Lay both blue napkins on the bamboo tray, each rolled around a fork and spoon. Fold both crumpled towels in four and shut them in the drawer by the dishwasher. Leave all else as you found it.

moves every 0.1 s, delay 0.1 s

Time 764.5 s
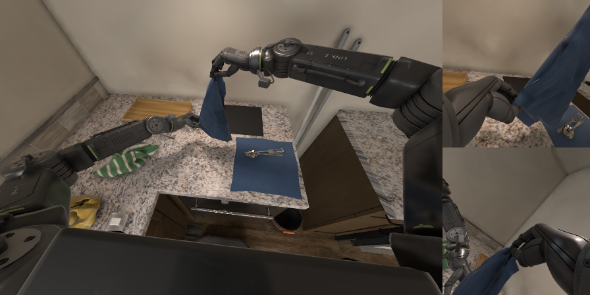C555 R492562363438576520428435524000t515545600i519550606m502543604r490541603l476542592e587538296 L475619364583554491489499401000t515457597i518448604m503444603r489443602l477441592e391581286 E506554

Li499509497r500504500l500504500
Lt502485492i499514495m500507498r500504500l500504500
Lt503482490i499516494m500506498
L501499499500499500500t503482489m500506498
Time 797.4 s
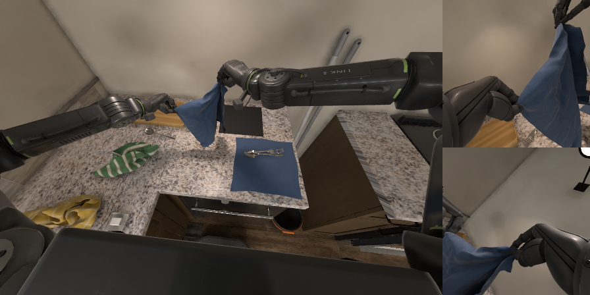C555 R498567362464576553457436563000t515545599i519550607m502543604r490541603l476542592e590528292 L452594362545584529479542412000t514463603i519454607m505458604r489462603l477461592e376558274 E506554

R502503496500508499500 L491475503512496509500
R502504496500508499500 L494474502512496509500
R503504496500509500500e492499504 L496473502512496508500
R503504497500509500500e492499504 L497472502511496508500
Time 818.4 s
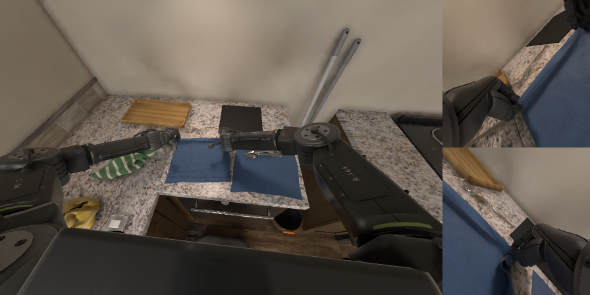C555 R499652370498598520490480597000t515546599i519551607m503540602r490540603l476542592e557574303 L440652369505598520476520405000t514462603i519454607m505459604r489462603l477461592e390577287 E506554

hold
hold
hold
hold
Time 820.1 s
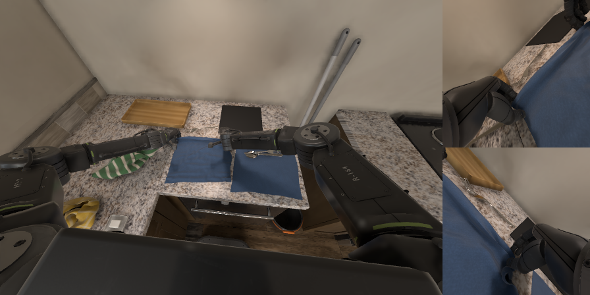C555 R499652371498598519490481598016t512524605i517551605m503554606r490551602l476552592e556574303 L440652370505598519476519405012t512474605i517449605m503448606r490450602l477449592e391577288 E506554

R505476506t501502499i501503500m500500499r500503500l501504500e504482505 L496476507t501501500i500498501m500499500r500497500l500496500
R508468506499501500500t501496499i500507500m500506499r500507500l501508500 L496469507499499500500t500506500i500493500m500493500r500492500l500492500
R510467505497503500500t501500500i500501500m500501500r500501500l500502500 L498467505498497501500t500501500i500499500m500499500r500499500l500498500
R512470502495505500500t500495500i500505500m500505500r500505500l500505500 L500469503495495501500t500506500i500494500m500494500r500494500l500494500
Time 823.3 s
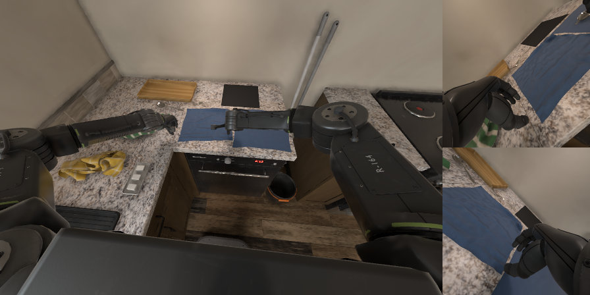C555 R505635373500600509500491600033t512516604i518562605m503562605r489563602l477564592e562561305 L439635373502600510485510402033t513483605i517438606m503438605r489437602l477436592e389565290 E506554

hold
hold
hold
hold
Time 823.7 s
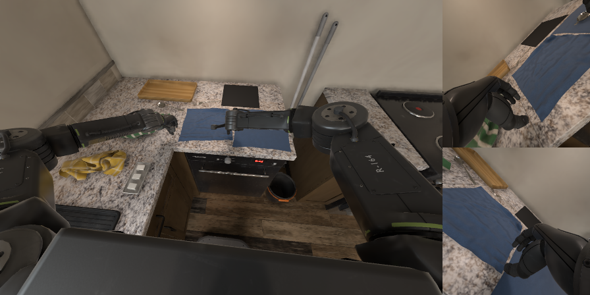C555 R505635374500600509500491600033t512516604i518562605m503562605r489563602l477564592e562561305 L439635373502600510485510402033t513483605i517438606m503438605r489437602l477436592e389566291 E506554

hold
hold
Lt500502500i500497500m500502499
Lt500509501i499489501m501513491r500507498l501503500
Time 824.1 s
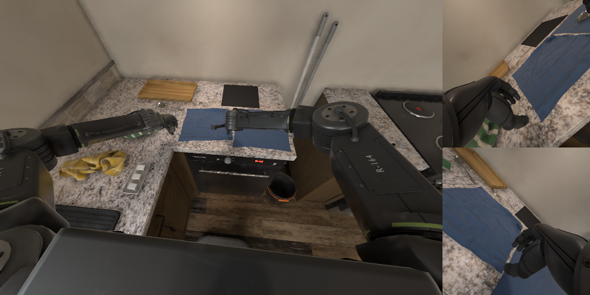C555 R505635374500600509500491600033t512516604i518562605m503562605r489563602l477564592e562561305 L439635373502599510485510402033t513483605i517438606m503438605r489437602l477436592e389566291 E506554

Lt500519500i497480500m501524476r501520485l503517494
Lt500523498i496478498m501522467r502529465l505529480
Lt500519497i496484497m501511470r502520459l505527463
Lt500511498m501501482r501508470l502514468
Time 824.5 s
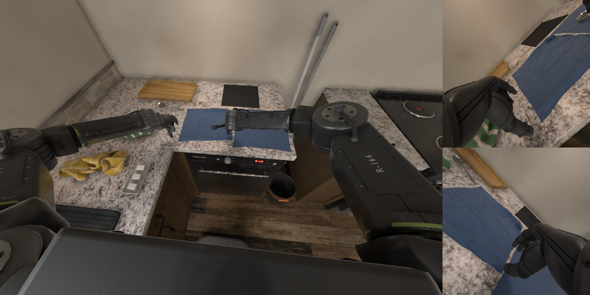C555 R505635374500600509500491600033t512516604i518562605m503562605r489563602l477564592e562561305 L439635373502600510485510402051t512503605i514416605m504463577r491464578l481460580e389566291 E506554

Lm501500491l500503480
Lm500501495r500500496l500500494
Lr500500498l501500498
Ll501500498
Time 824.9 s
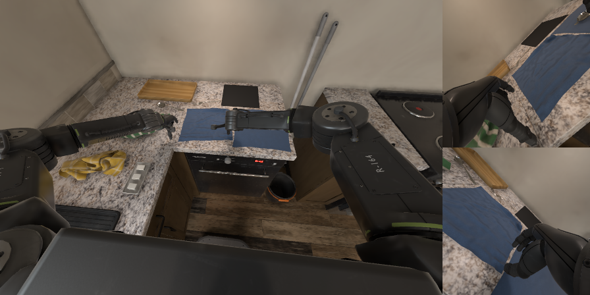C555 R505635374500600509500491600033t512516604i518562605m503562605r489563602l477564592e562561305 L439635373502600510485510402061t512510603i513411604m505463563r491466557l482468553e389566291 E506554

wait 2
Ll500500499 B501500500
B506500500
B514500500
Ll500499499 B523500500
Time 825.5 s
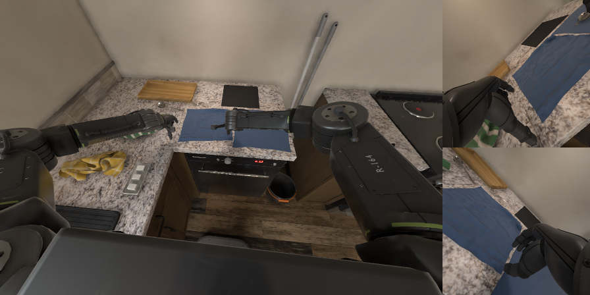C555 R505634374500600510500490600033t512516604i518562605m503562605r489563602l477564592e562561306 L439635373502599510485510402061t512511603i513411604m505464562r491466556l482468551e389566292 E506554

B531500500
B539501500
B545501500
B550501500
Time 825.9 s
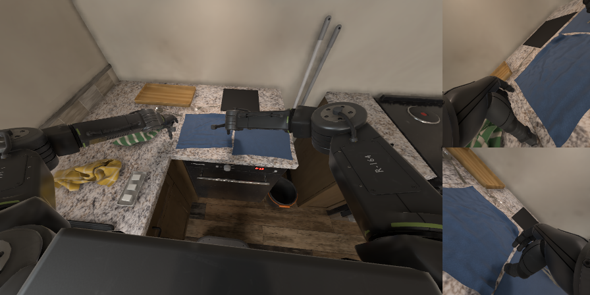C555 R505635374499600509500491600033t512516604i518562605m503562605r489563602l477564592e561561304 L439635374502600510485510402061t512511603i513411604m505464562r491466555l482467550e389566290 E506554

B552500500
B553500500
B553501501
B551501501
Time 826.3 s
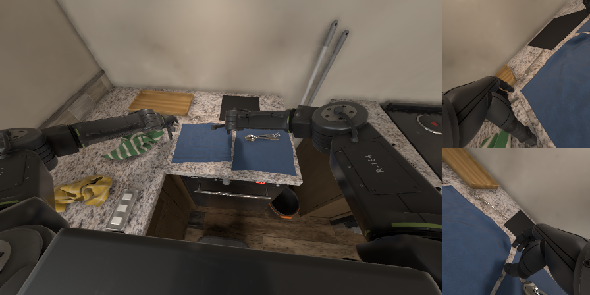C555 R505635374500600509500491600033t512516604i518562605m503562605r489563602l477564592e561561302 L439635373502600510485510402061t512511603i513411604m505464562r491466555l482467550e389566288 E506554

B547501500
B542500500
B535500500
B527500500
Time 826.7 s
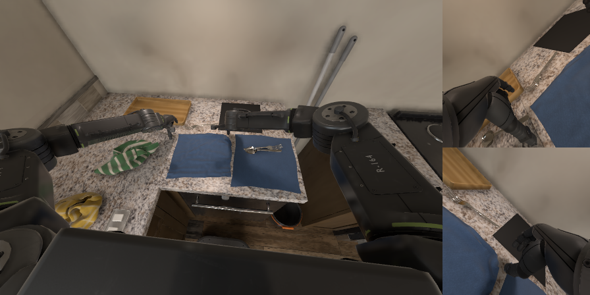C555 R505635373500600509500491600033t512516604i518562605m503562605r489563602l477564592e562561302 L439635372502600510485510402061t512511603i513411604m505464562r491466555l482467550e389565288 E506554

B518500500
B510500500
hold
hold
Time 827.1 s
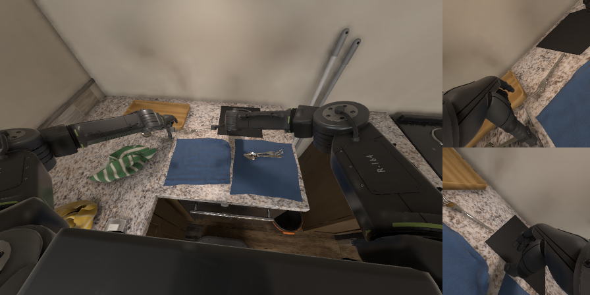C555 R505635373499600509500491600033t512516604i518562605m503562605r489563602l477564592e562561304 L438635372502600510485510402061t512511603i513411604m505464562r491466555l482467550e389565289 E506554

hold
hold
hold
hold
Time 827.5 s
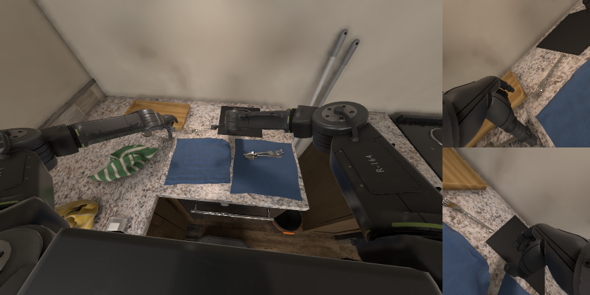C555 R505635374500600509500491600033t512516604i518562605m503562605r489563602l477564592e562561306 L439635373502599510485510402061t512511603i513411604m505464562r491466555l482467550e389566291 E506554

hold
hold
hold
hold
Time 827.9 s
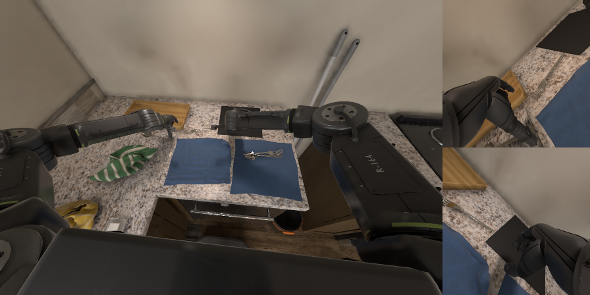C555 R505635374500600509500491600033t512516604i518562605m503562605r489563602l477564592e562561305 L439635373502600510485510402061t512511603i513411604m505464562r491466555l482467550e389566291 E506554

hold
hold
hold
hold
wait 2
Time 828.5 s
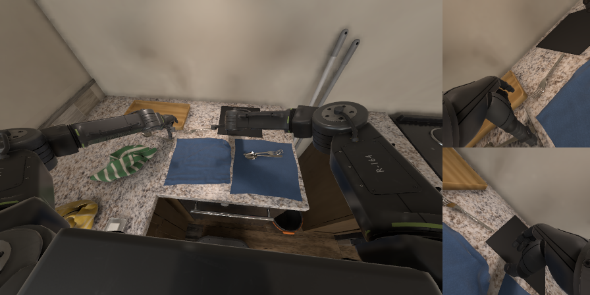C555 R505635374500600509500491600033t512516604i518562605m503562605r489563602l477564592e562561305 L439635373502600510485510402061t512511603i513411604m505464562r491466555l482467550e389566291 E506554

R502499498 L502499499t500497501i500503501
R504499497 L504499500500499500500t500495502i500505502
R508498496 L506499501500498500500t500495501
R511497495 L509499503500497500500t500495501i500505501
R513496493 L512499504500496501500t500497500i500505499
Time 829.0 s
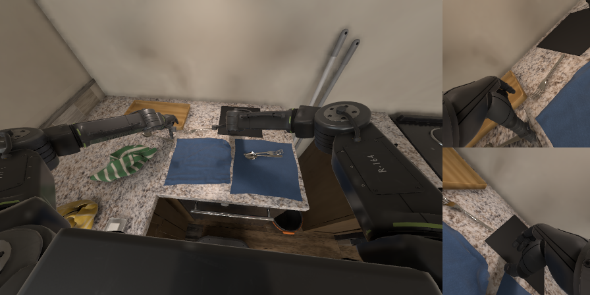C555 R507635373500600509500491600033t512516604i518562605m503562605r489563602l477564592e563561305 L440635373502600510486510401054t512506604i513416605m505464562r491466555l482467550e390566291 E506554

R515496493 L515500506500496501500t500496499i500506495
R516496492 L517500507500495501500t500494496
R518497492 L518500509499495500500t500492490i500503493
R518496491 L519500510499494500500t500492487i500504494
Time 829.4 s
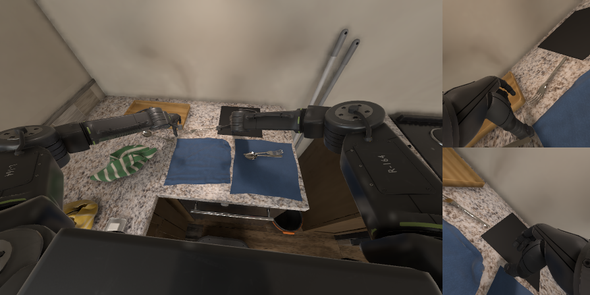C555 R511634371499600510500490600033t512516604i518562605m503562605r489563602l477564592e568560304 L444635376501600509491509401043t513499603i513423601m505464562r491466555l482467550e393567295 E506554

R520496491 L521500511499494500500t500496492i500506492
R520495490e518493495 L523501511500494500500t500496494
R522495490e519492494 L525501512500494500500t500494497i500506496
R524494489e519491494 L529504515500493500500t500495497
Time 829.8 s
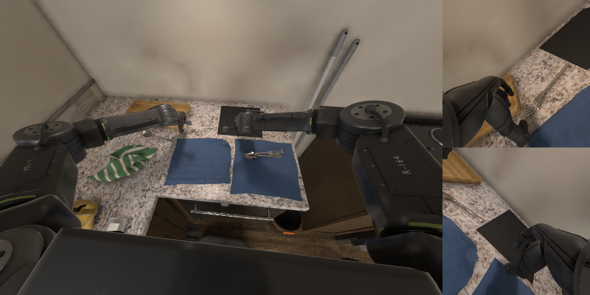C555 R517632368499600510500490600033t512516604i518562605m503562605r489563602l477564592e574558302 L451636380500600508498508400033t513492592i513430593m505464562r491466555l482467550e399569299 E506554

R527494489 L533508519499492501500t501493499i501507499
R528493488 L536513521499491501500t501495500
R529493487 L536517521499492500500t501493500i501507500
R526495487 L529520517500494500500t501491500
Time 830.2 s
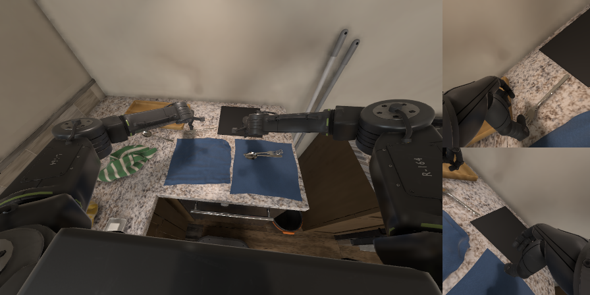C555 R526630365499600510500490600033t512516604i518562605m503562605r489563602l477564592e582555300 L461639386499600506507506400022t514485591i514437591m505464562r491466555l482467550e412572306 E506554

R521497488 L520521511t501492500i501505500
R514498491 L511520506i501505500
R509499493 L504517503t500501499i500503499
L501511501t500498498i501509497m500500498r500500498l500500499
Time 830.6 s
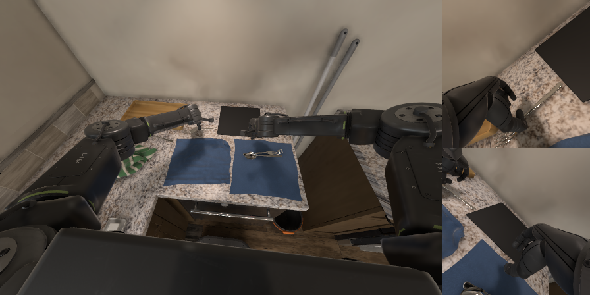C555 R532630362499600510500490600033t512516604i518562605m503562605r489563602l477564592e589554296 L467646391499600506511506401010t515476591i515443592m505464562r491466555l482467550e423577309 E506554

R502500497 Lt500501500i500502500m501500500r501500500l501500500
Lt500498499i501504499r501500500
Lt501490496i502509496m500500499r500500499l500500499
Lt500500501i500498501m500500501r499500501l500500501
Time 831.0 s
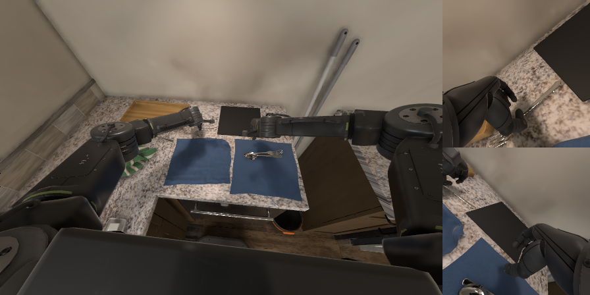C555 R533630361499600509500491600033t512516604i518562605m503562605r489563602l477564592e590554295 L468648391499600506511506401007t515476590i515448590m506464562r492466555l483467550e426579309 E506554

Li499496502
Lr500500501
Lt500502501
R499499499 L499499498
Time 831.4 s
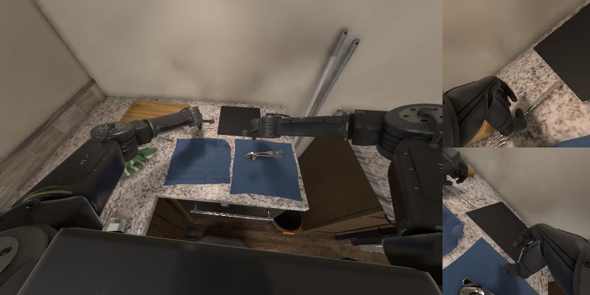C555 R533630361499600509500491600033t512516604i518562605m503562605r489563602l477564592e590554295 L468648391499600506511506401008t515476591i515446591m506464562r492466556l482467550e426579309 E506554

hold
hold
hold
L498502499500499500500
L496504499499498500500e505499502
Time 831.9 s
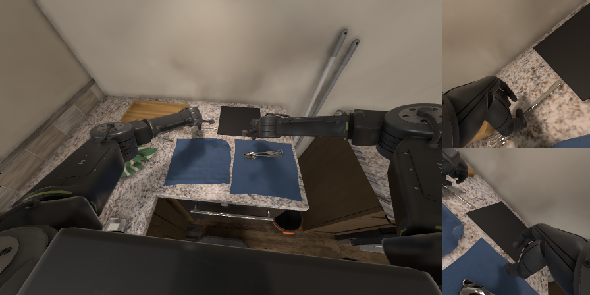C555 R533630361499600509500491600033t512516604i518562605m503562605r489563602l477564592e590554295 L468648391499600506511506401008t515476591i515446591m506464563r492466556l482467550e426579309 E506554

L494508499499497500500
L493509499499497500500
L494512498
L496512498
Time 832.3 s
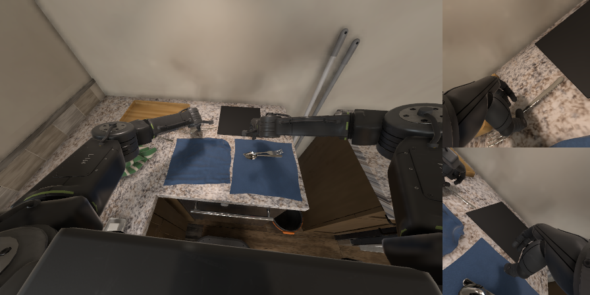C555 R533629361499600509500491600033t512516604i518562605m503562605r489563602l477564592e590554295 L466651391499600505514505401008t515476591i515446591m506464563r492466556l482467550e426579309 E506554

L497512498500499500500
L499511499
L500509498
L500507498
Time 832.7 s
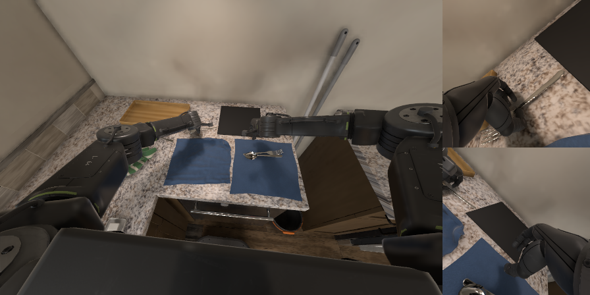C555 R533629361499600509500491600033t512516604i518562605m503562605r489563602l477564592e590554295 L465655391499600505515505401008t515476591i515446591m506464563r492466556l482467550e428581309 E506554

L499503498500500500500
hold
hold
hold
Lt500498499i500502500
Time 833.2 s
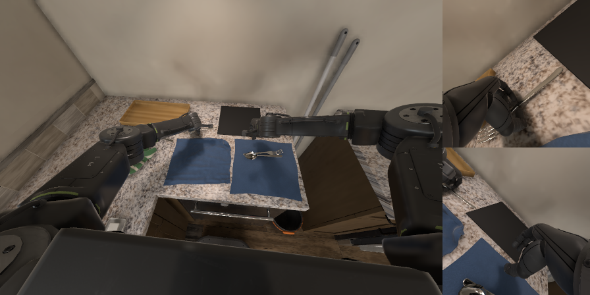C555 R533629361499600509500491600033t512516604i518562605m503562605r489563602l477564592e590554295 L465657391499600505515505401008t515475591i515446591m506464563r492466556l482467550e429582309 E506554

Lt500497498i500503499m500500499r500500499l500500499
Lt500498500i500502500m499500500r499500500
Lr499500500
Lt500498499i500502499m500500499r500500499l500500499
Lt499500500i500502500m500499500r501500500l500500501
Lt500501500i500501500
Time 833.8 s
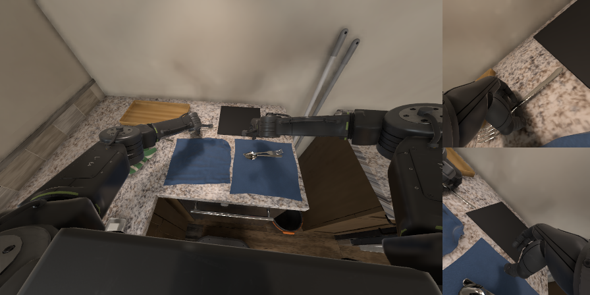C555 R533629361499600509500491600033t512516604i518562605m503562605r489563602l477564592e590554295 L465657391499600505515505401005t515473590i515448591m505464562r491466555l482467549e429582309 E506554

Lt500498499i500503499m500500499r500500499l500500499
Lt500501500i500500501m500500501r500500501l501500500
Lt500497499i500502499m500500499r500500499l500500499
Lt500499501i500501501m500500501r500500501l500500501
Lt500496501i501504500
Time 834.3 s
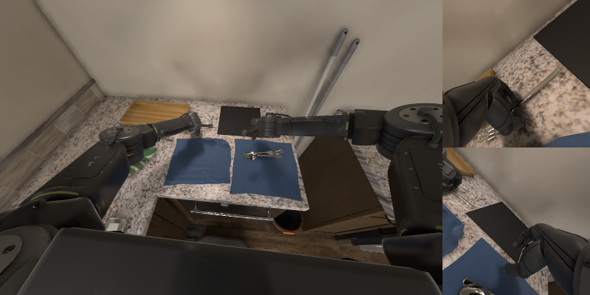C555 R533629361499600509500491600033t512516604i518562605m503562605r489563602l477564592e590554295 L465657391499600505515505401003t515472589i515450591m505463561r492466555l482467549e429582309 E506554

Li500504501
Lt500496500i500505500
Lt500500499i500501499
Lt501498498i501503497m500500499r500500498l500500499
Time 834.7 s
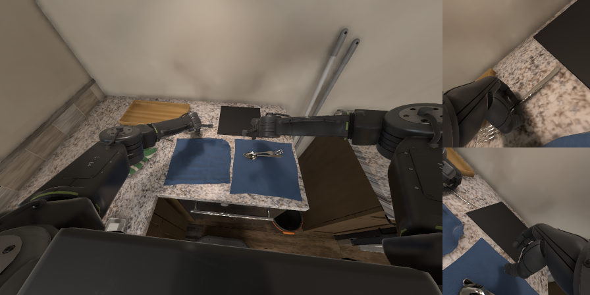C555 R533629361499600509500491600033t512516604i518562605m503562605r489563602l477564592e590554295 L465657391499600505515505401000t515469591i515453593m505464562r492466555l482467550e429582309 E506554

Lt501497498m500500497l501500498
Lt501496498i501504498r500500497
Lt500496499m500500497l501500498
Lm500500497r500500498l500500498
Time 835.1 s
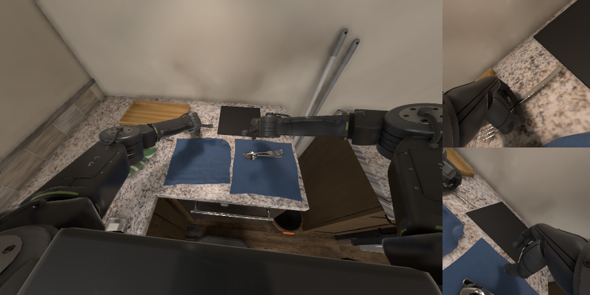C555 R533629361499600509500491600033t512516604i518562605m503562605r489563602l477564592e590554295 L465657391499600505515505401000t515469590i516454591m505464559r492466553l483467548e429582309 E506554

Lr500500498l500500498
Lm500500497r500500498l500500498
hold
Lm500500498r500499498l500500498
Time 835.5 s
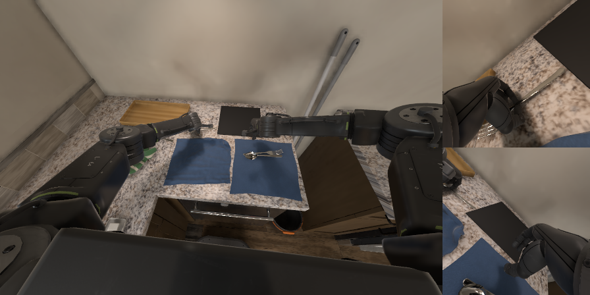C555 R533629361499600509500491600033t512516604i518562605m503562605r489563602l477564592e590554295 L465657391499600505515505401000t515469590i516454591m505463556r492467551l482467546e429582309 E506554

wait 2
L500493497
L501488496m500499499r499499499l500499499
L502483492500501500500
L503482487500502500500
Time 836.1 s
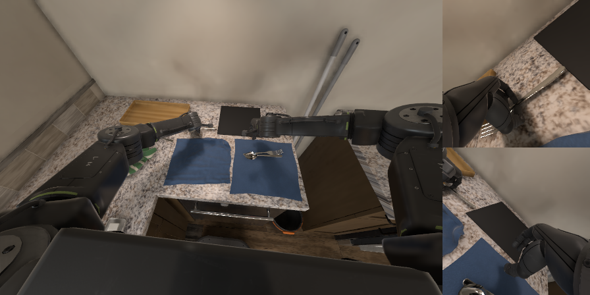C555 R533629361499600509500491600033t512516604i518562605m503562605r489563602l477564592e590554295 L465655391499600505515505401000t515469590i516454591m505463554r492465549l482467544e428581309 E506554

L504483479500503499500
L505486473500503499500
L506490468500504500500e477495493
L506493466500505500500t500497499i500503499e479495494
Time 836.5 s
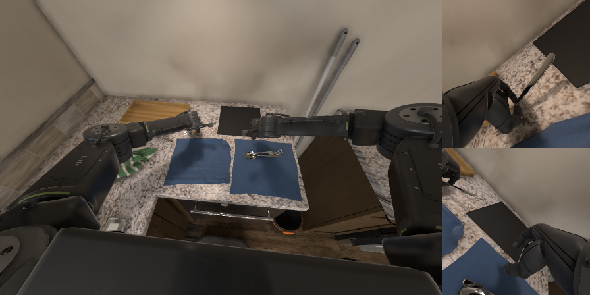C555 R533629361499600509500491600033t512516604i518562605m503562605r489563602l477564592e590554295 L466650385500600505512505401000t515468590i516455591m505462554r491465548l482466544e421579307 E506554

L506496465500505500500e481496493
L506498465499505500500
L506500464499505500500t500498499i500502499
L506501464499506500500
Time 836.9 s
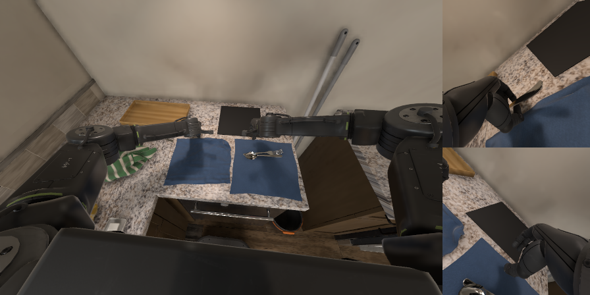C555 R533630361499600509500491600033t512516604i518562605m503562605r489563602l477564592e590554295 L468648374500600506507506400000t515466589i516457590m505463554r491465548l482466544e413578305 E506554

L506502464499506500500
L506503466499505500500
L505504469499504500500
L504505474499503500500e494502496
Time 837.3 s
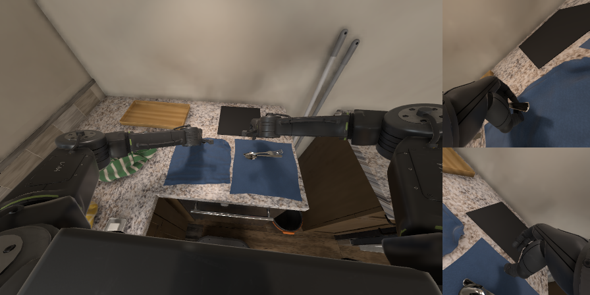C555 R533630361499600509500491600033t512516604i518562605m503562605r489563602l477564592e590554295 L470649363500600505501505400000t515466589i516457590m505463554r491465548l482466544e408579302 E506554

L503510479e497503497
L503513485
L502515490
L501514493
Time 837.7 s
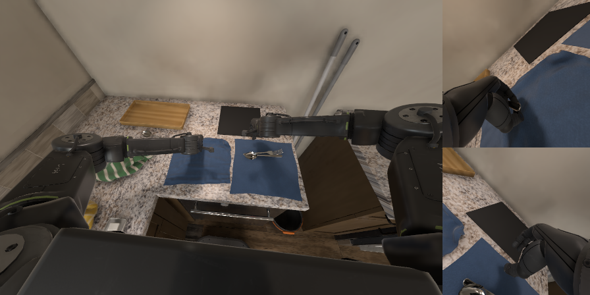C555 R533629361499600509500491600033t512516604i518562605m503562605r489563602l477564592e590554295 L471652356500600504498504400000t515466589i516457590m505463554r491465548l482466544e407580300 E506554

L501509496
hold
hold
hold
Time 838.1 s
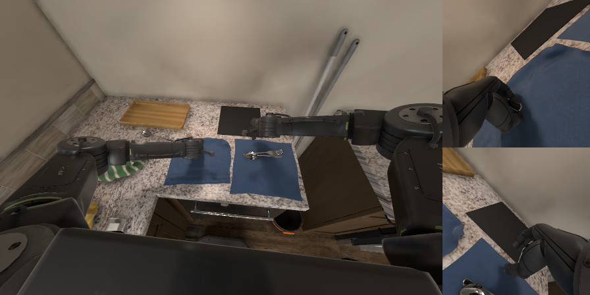C555 R533629361499600509500491600033t512516604i518562605m503562605r489563602l477564592e590554295 L472656354500600504498504400000t515466589i516457590m505463554r491465548l482466544e408582300 E506554

hold
Lm500500501
Lt500499500i500501500m500501502r500500502l500500501
Lt500503501i499496501m500501503r500501505l500501503
L500500499t500506501i499493501m500501507r500501504l500501506
Li499493501m500500506
Lr500500502
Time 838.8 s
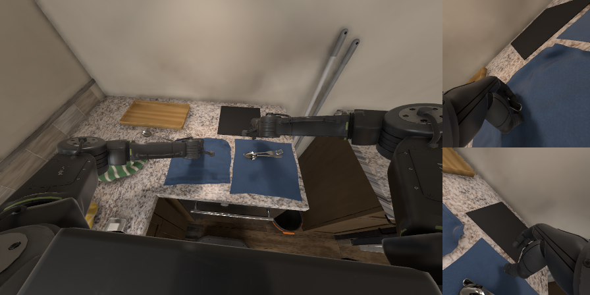C555 R533629361499600509500491600033t512516604i518562605m503562605r489563602l477564592e590554295 L472656354500600504498504400000t514469590i516453591m505464557r491466552l482467547e408582300 E506554

Lm500500502
Lm500500501r500500502l501500501
Lt500503500i500497500m500500501
hold
Lr500500501
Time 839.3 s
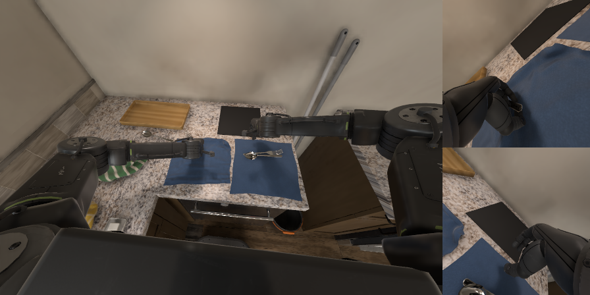C555 R533629361499600509500491600033t512516604i518562605m503562605r489563602l477564592e590554295 L472656354500600504498504400004t514473590i515448592m505464562r491466555l482467550e408582300 E506554

hold
Lt500504500i499497500
Li499496500
hold
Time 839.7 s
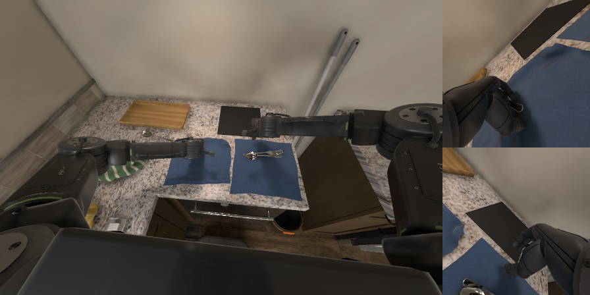C555 R533629361499600509500491600033t512516604i518562605m503562605r489563602l477564592e590554295 L472656354500600504498504400010t514477590i515445592m505464562r491466555l482467550e408582300 E506554

hold
Lt500504500i500497500
L500500499
hold
